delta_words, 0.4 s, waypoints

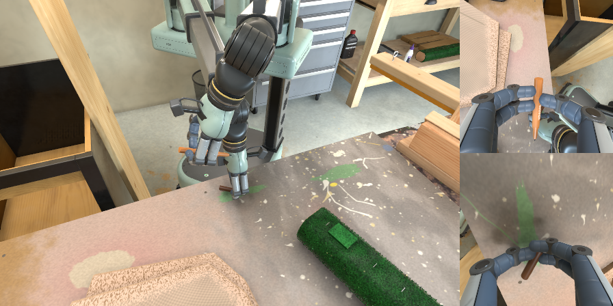R 18 639 514, 4 98 -18, 24 -18 -95, 0, tips 0 -9 129, 12 -1 127, -12 9 131. L -76 414 433, -43 90 5, -23 -16 96, 4, tips 0 12 129, 12 -9 131, -12 -9 131. Camera 657, 0 69 72, 100 0 0

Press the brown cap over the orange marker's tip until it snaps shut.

R right 14 up 36 away 10 tipnear 15 ccw 19 tipleft 1t500515489i500494496m500482490 L left 11 down 46 away 9 tipaway 8 ccw 11 tipleft 3 close 4t500483487i500513492m500513492
